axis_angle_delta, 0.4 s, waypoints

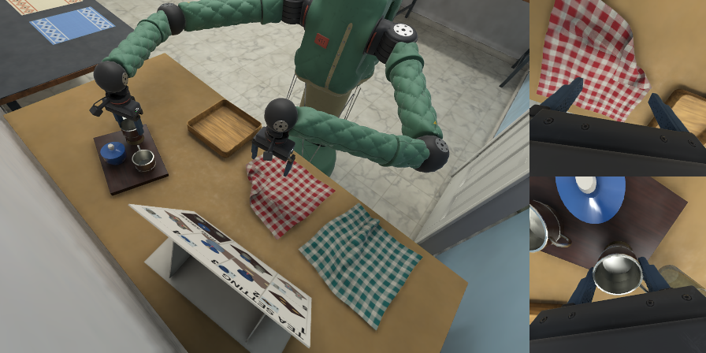R 930 -419 875, 0 0 -100, 16 -99 0, 67. L 813 87 932, 0 0 -100, 0 -100 0, 110. Base. Camera 1325 276 1618, -54 -21 -81, -51 85 12

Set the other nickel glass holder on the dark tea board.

right position: -0.1 -0.1 -1.1; rotation: 0.19 -0.98 0.00 3.5; gripper: 5.8
left position: 0.0 0.0 0.0
base: 0.0 0.0 0.0
